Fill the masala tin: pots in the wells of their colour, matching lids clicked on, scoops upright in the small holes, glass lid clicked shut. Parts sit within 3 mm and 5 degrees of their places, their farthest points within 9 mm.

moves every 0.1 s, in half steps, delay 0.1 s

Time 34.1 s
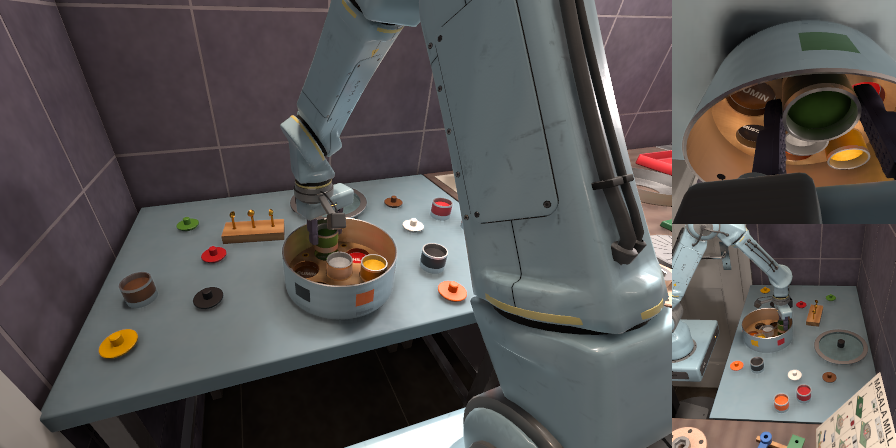C533 R491585374501600500578499562047e522478325

hold
hold
R502504501
R502510501
R502512501
R501512498
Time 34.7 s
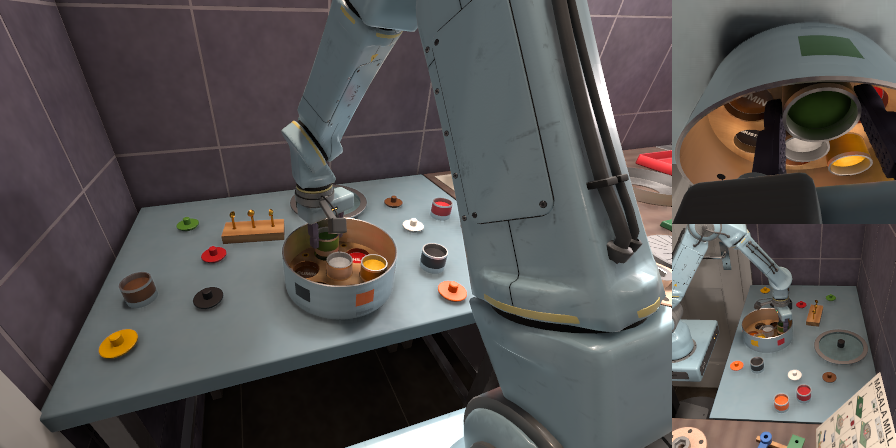C533 R491588374501600501578499562047e522479326

R501514498
R500514500
R500514500
R500510500
R500506500
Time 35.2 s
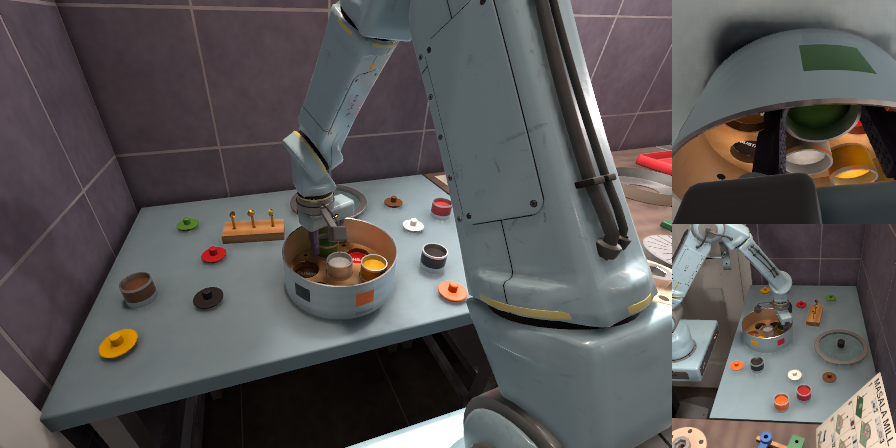C533 R491591374501600501578499562047e521480328

hold
hold
R500502500500502500510
R500502500500502500507
hold
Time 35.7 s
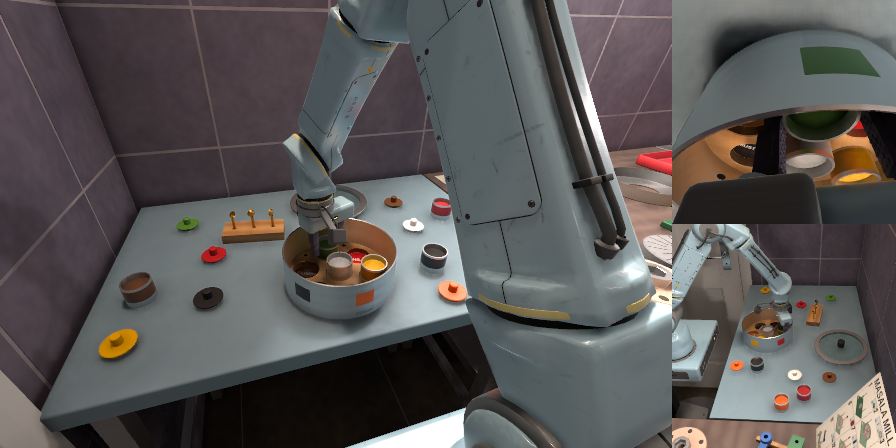C533 R491592374501600501579498562047e520481328

hold
R498498499
R496498498
R496490498
R498476499
R500456500
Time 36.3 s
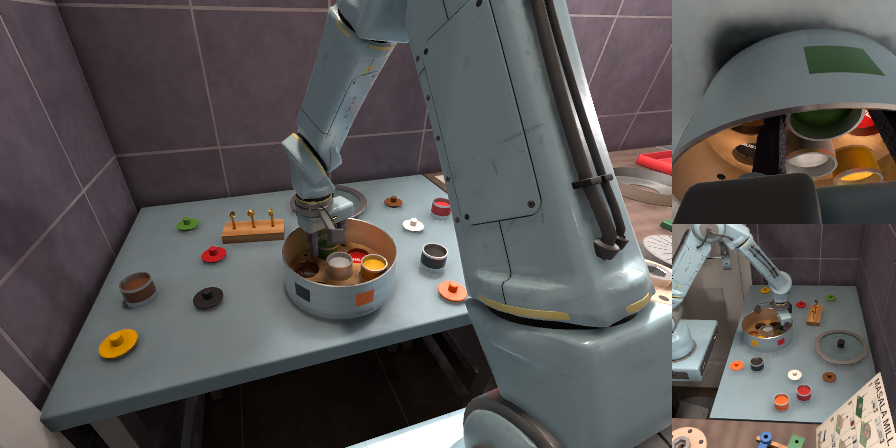C533 R491591373501600501579498561054e520480328

R504438502500502500500
R518430508500504500500
R541436515500506500500
R565450526500506500500
R586470532499508502500
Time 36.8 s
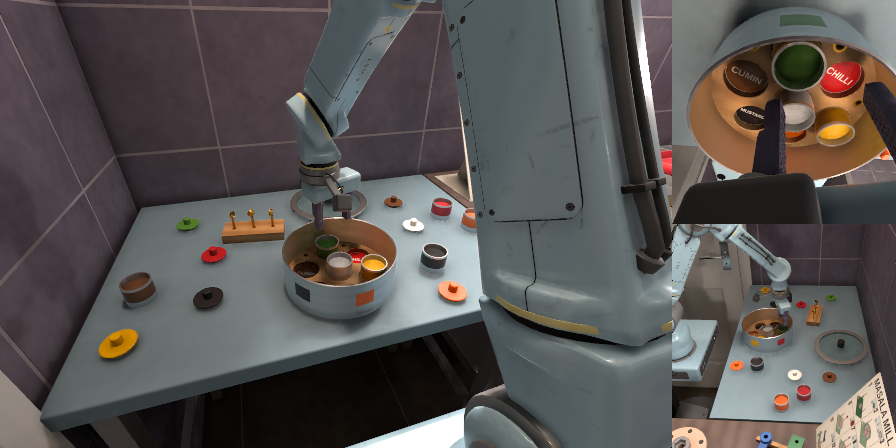C533 R495576375501600501581498559054e526474319

R597486537499508502506
R601498539500508500500
R601506539500508500500
R604510538500508500500
R605512539500506500500
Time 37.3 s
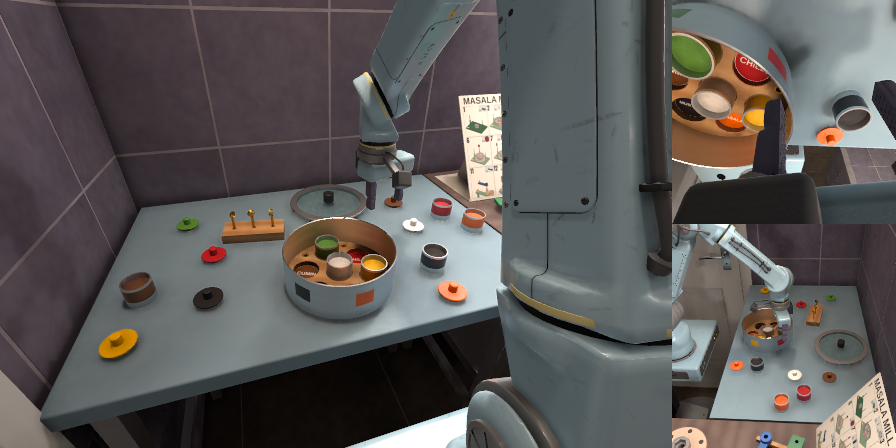C533 R521572385501600501585499553060e537474320

R601514539500506500500e547516529
R601516539500508500500
R604514538502508501500
R604514538503508499500
R604516538501508498500
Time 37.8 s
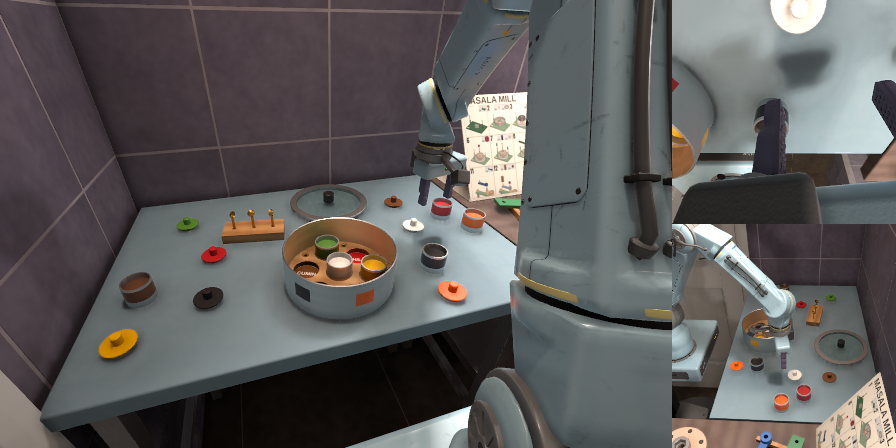C533 R550576395500600501588500547060e549478328

R594520536500508500500
R586526532500508500500
R561530524500508500500
R533532514
R513524506502504501500
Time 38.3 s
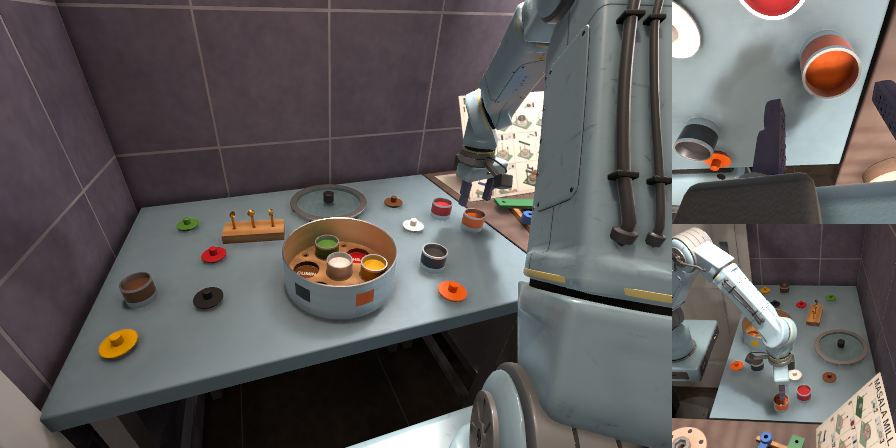C533 R574582404500600500592499540060e560486337

hold
R500502500501500498500
hold
hold
R501506498
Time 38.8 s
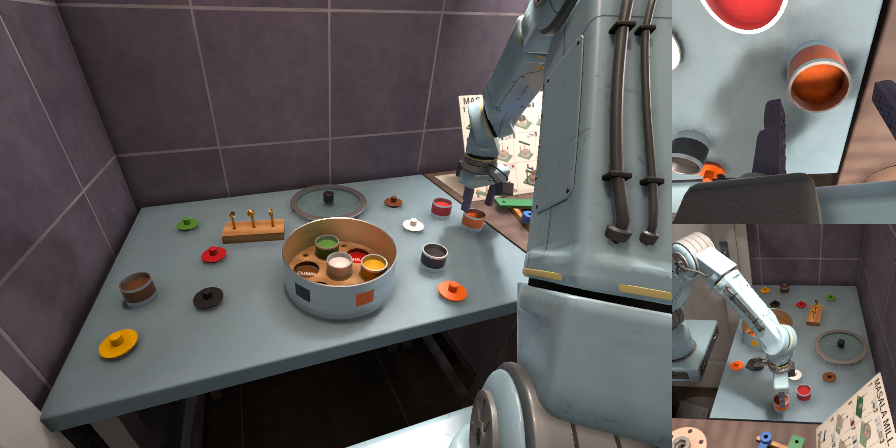C533 R576585404501600501592499539060e561488339

R499514497
R499524497
R500528500
R502528501
R504522502
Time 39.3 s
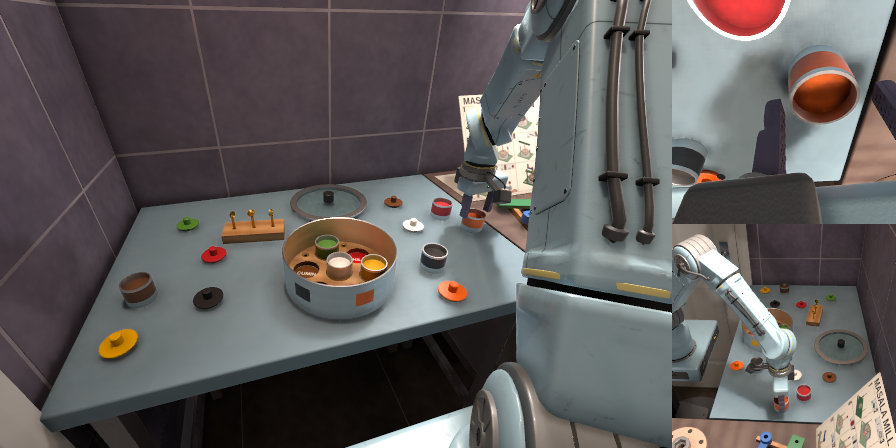C533 R576590404501600501592499539060e561490341

R504512500
R504506502
hold
R502502501
R500500500500500500460
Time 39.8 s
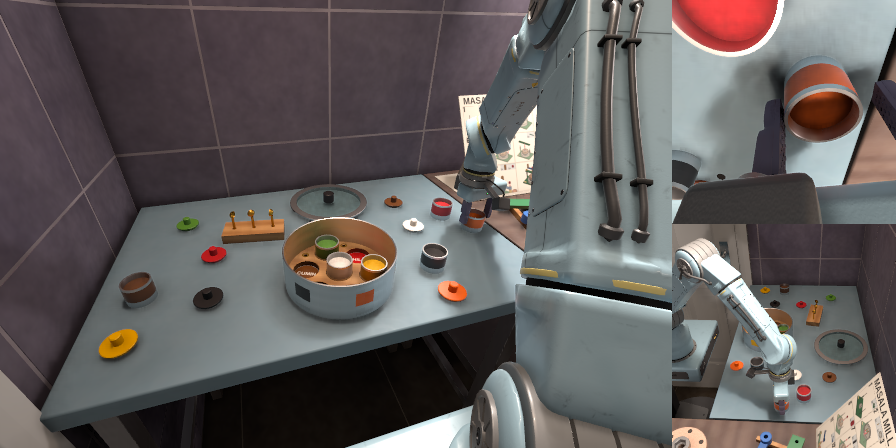C533 R577593405501600501592499539060e562491342

R500500500500500500460
R500500500500500500460
R500500500500500500460
R500500500500500500490
R500500500500500500490
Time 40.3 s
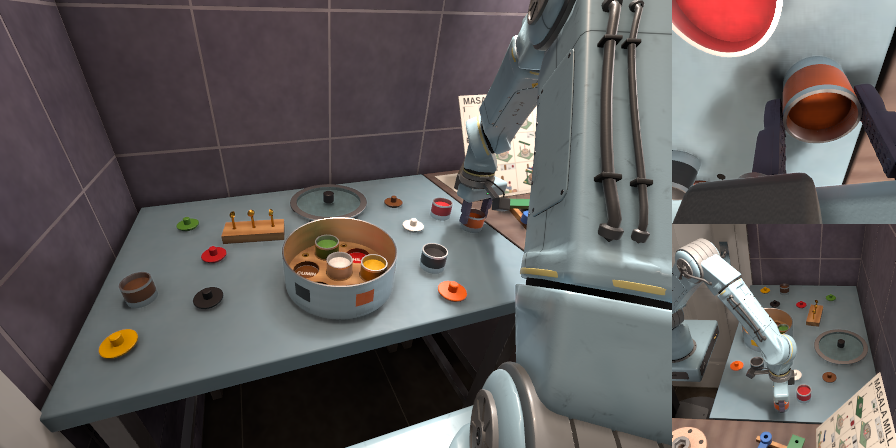C533 R577593405501600501592499539048e562491342

R500498500500500500490
R498486499
R495472496500502500500
R480456485500504500500
R464446472500504500500
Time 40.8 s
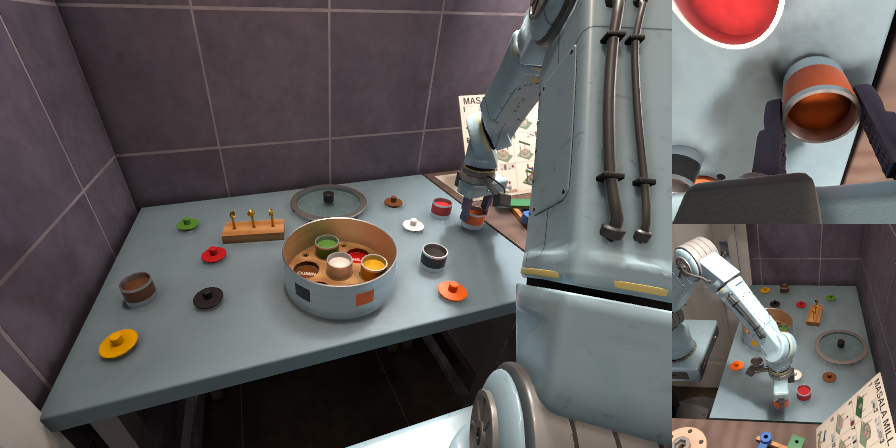C533 R576590404501600501592499539047e562490341

R445450457500504500500
R429456443500504500500
R418466437500504500500
R418472437498506499500
R418478437
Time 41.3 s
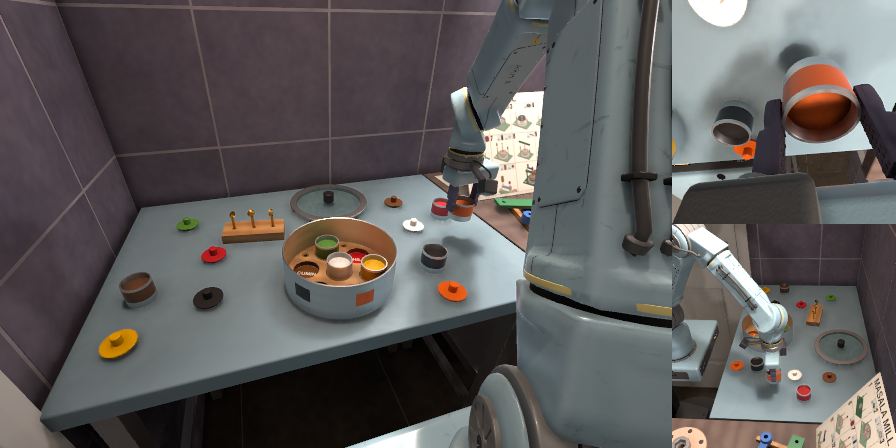C533 R560578392501600502594498535047e552478327

R419478435499504502500
R419480435499504502500
R418480437498504499500
R418480437498504499500
R417480434500504500500
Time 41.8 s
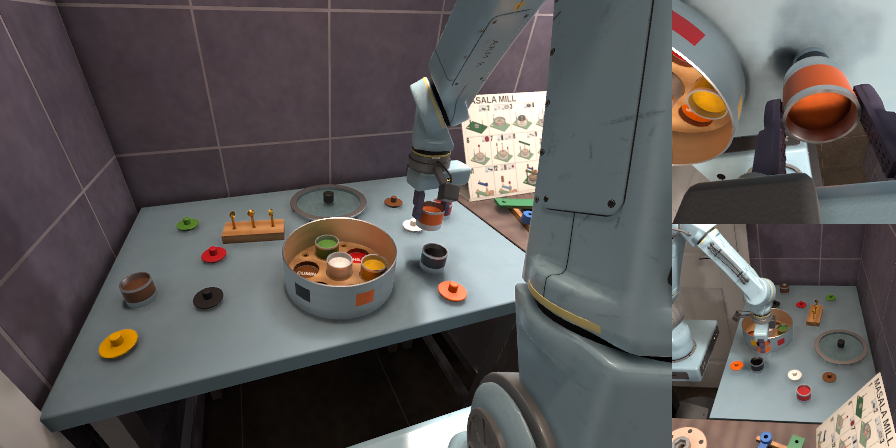C533 R540573376501600501595499531047e542469311

R417482434500504500500
R418488437500504500500
R416498436500504500500
R420510438498504499500
R433526448497504501500
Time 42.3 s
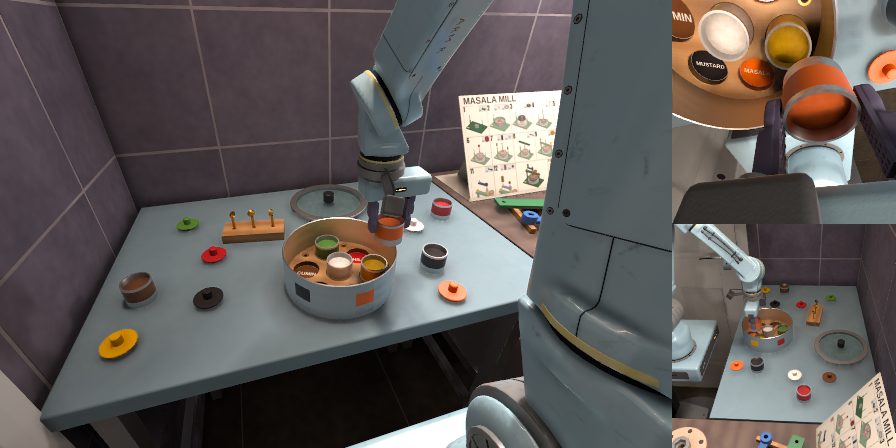C533 R515569356501600502596498526047e536465297

R448542458499504502500
R471558477500504500500
R485566489
R494556498
R501536498
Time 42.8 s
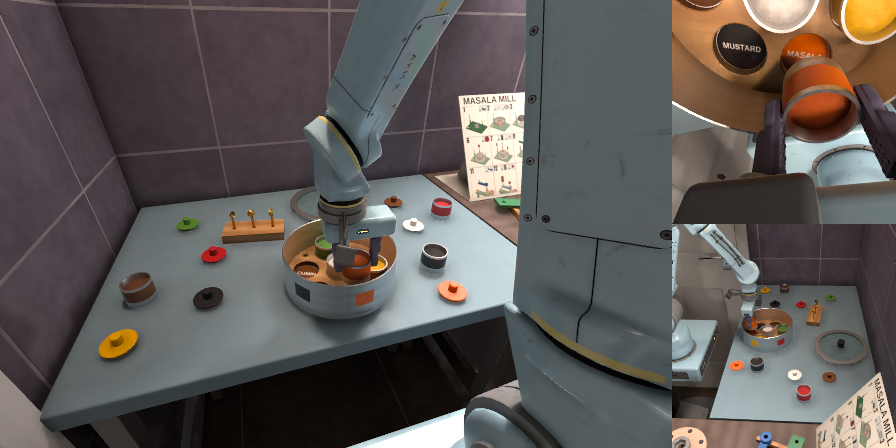C533 R502581347501600501597499523047e530468303

R501518498
hold
hold
hold
R501506503
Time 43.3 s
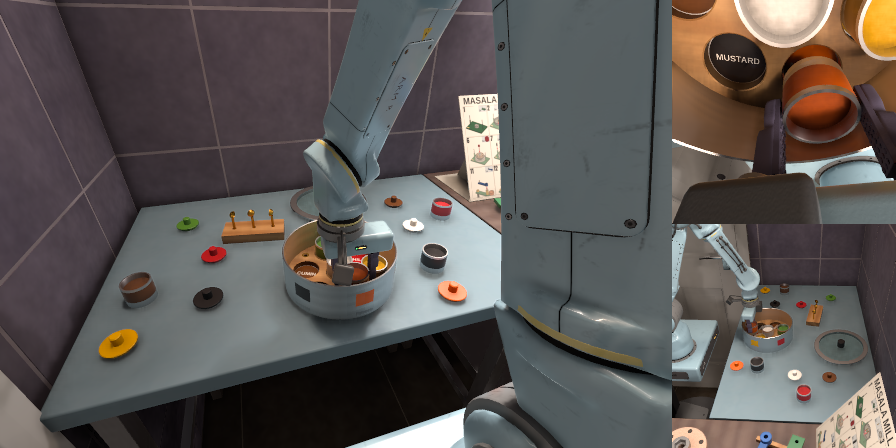C533 R502586347501600501597499523047e528469307

R501514503
R501516503
R502512501
R501514498
R500514500
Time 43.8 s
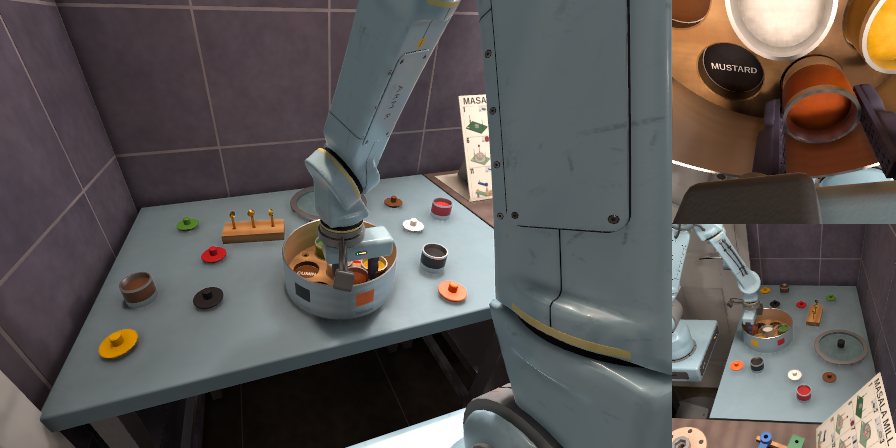C533 R503590347501600501597499523047e527470310

R500514500
R500510500
R500506500
hold
hold
R500502500500500500510
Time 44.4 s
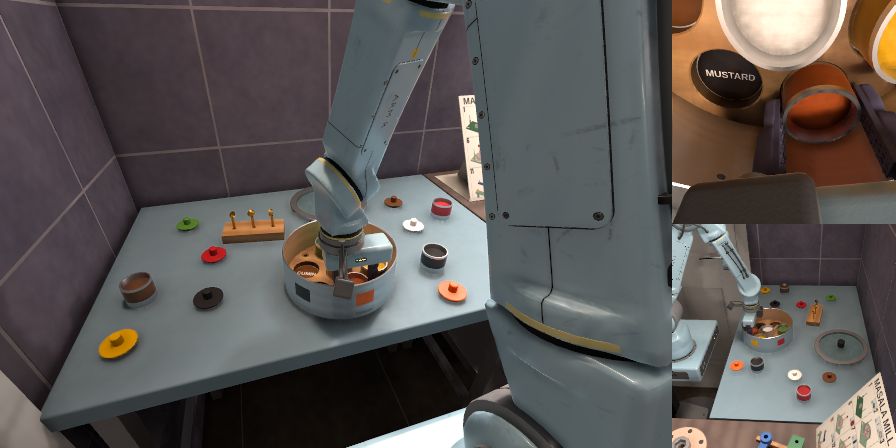C533 R502592347501600501597499523047e525471313

R500502500500500500507
hold
hold
R498498499
R496498500
R496490500
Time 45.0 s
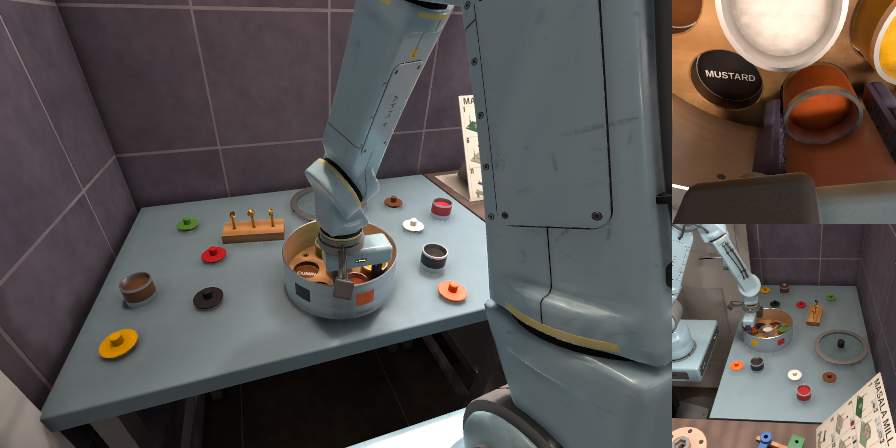C533 R502593347501600501597499523054e525472313

R498478499
R500460500500504500500
R500440504500510500500
R509430510500520500500
R524432521500530500500
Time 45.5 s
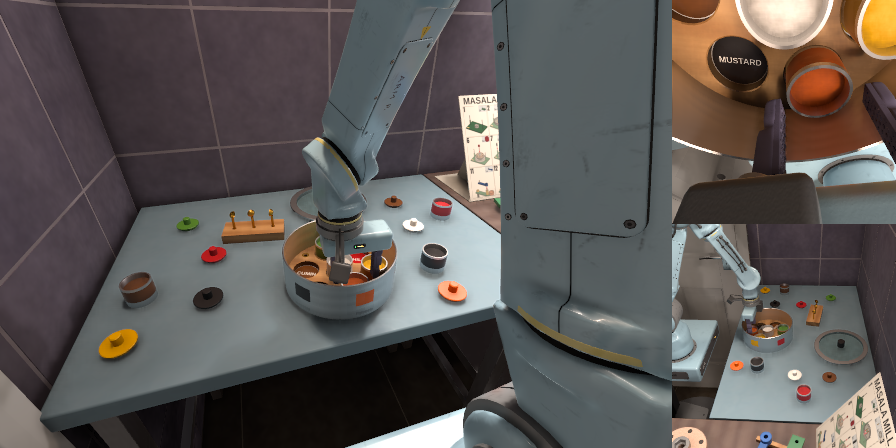C533 R502586347501600501598499521054e528468306

R544452534500534500506
R565472547500536500500
R579492553500536500500
R588510559500536500500
R592522559500536500500
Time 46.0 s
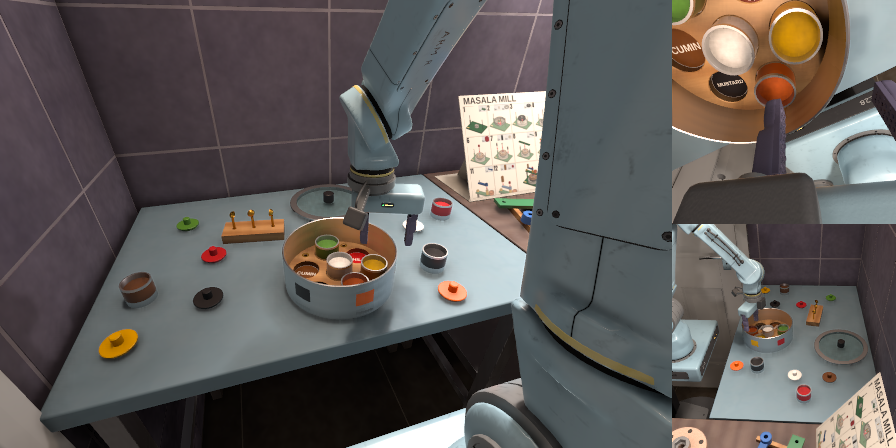C533 R516572357501600501599499488060e534466301

R592526559502536501500
R584530553502536501500
R572536546500536500500
R552538535500534500500e517522551
R530534522501526498500
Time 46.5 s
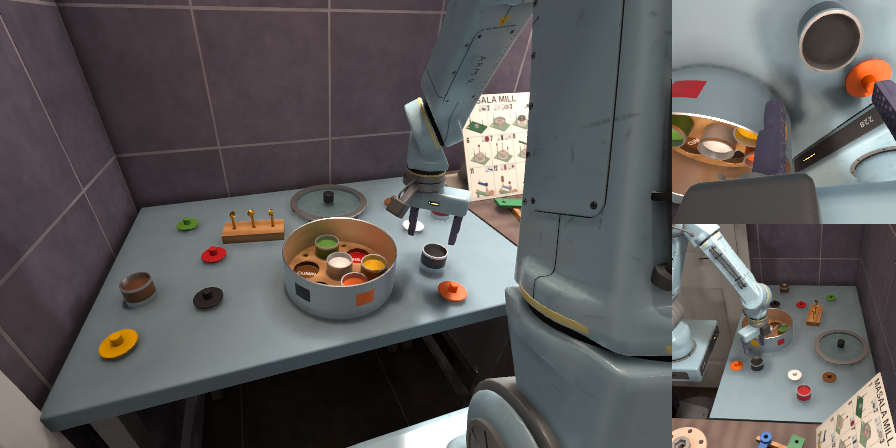C533 R539580372500600501589500455060e539471315

R512522507501516498500
R502510501
hold
R500500500500500500500
hold
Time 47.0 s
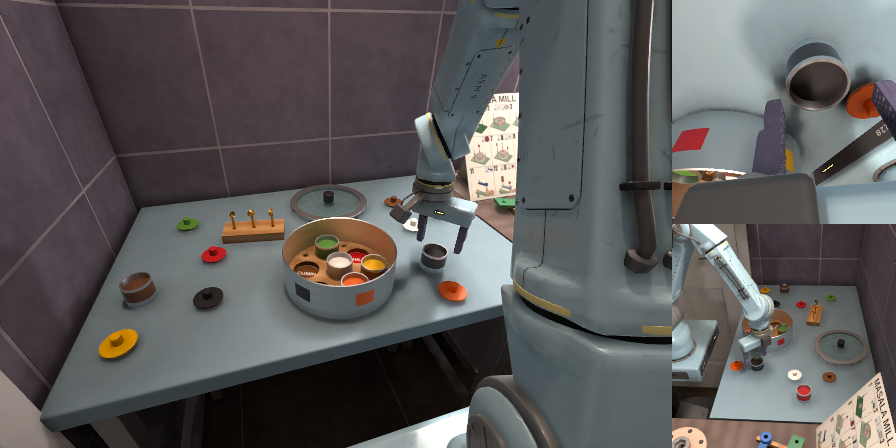C533 R543585375501600501582500443060e540474321

R499502502
R499510502
R499520502
R500526500
R501528498
R503524497
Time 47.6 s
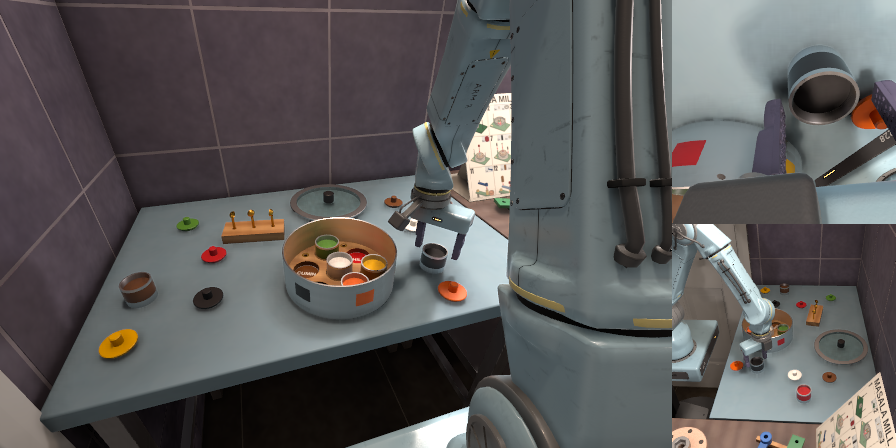C533 R543589375501600501583500444060e540475324

R503518497
R503510497
hold
hold
R500500500500500500460
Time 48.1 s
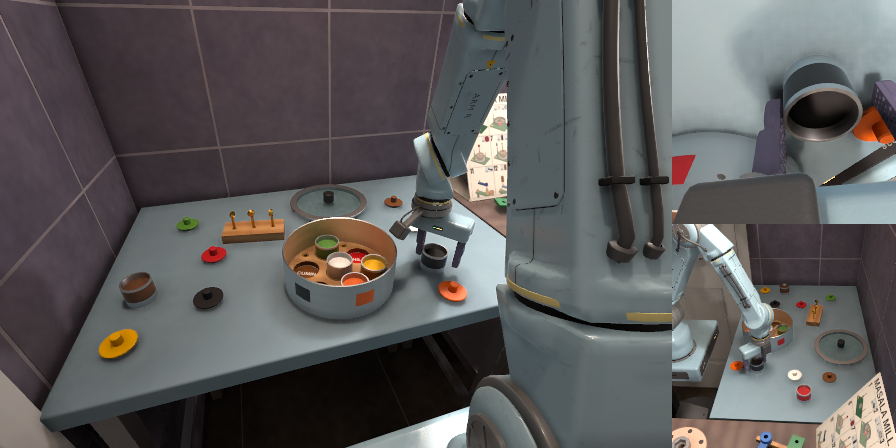C533 R544593375501600501583500444060e541477326

R500500500500500500460
R500500500500500500460
R500500500500500500460
R500500500500500500490
R500500500500500500490
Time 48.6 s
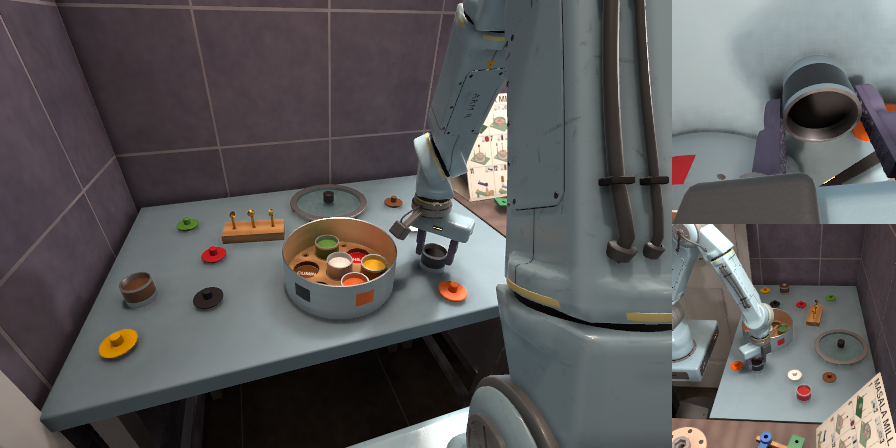C533 R544593375501600501583500444048e541477326

R500498500500500500490
R500488500
R500472500
R500450500
R497434501500502500500
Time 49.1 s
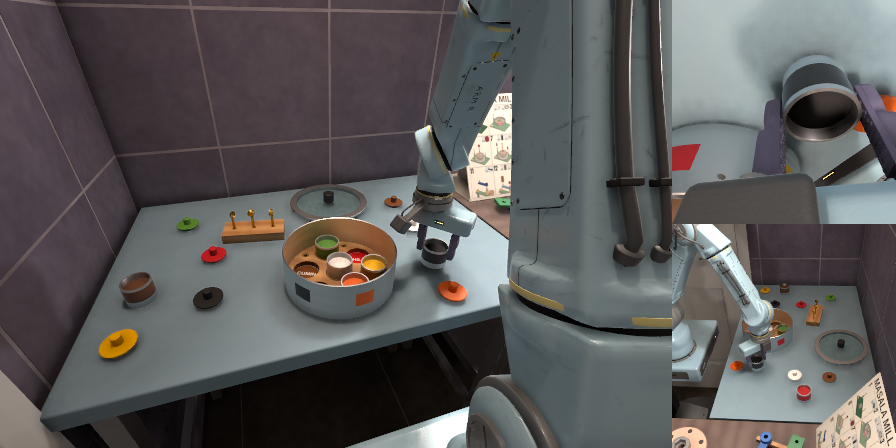C533 R544590375501600501583500444047e541475324

R486426496500504500500
R470432489500506500500
R447446482500508500500
R426460475498508499500
R411478469498508499500
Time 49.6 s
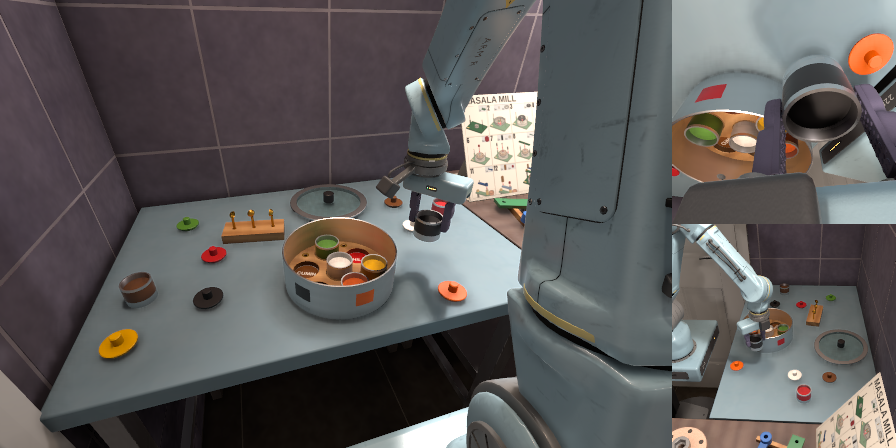C533 R535571372501600501579500439047e538469310

R408492465500508500500
R406502464500508500500
R404506465500508500500
R404512465500508500500
R408518465499508502500
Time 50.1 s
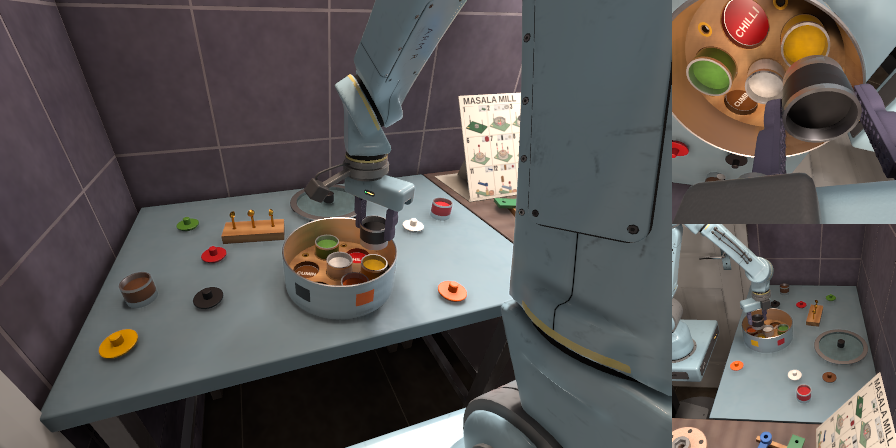C533 R512570363502600501575499433047e531467304

R412528467499508502500
R419538470500508500500
R444548478500506500500
R467554486500506500500
R487546494
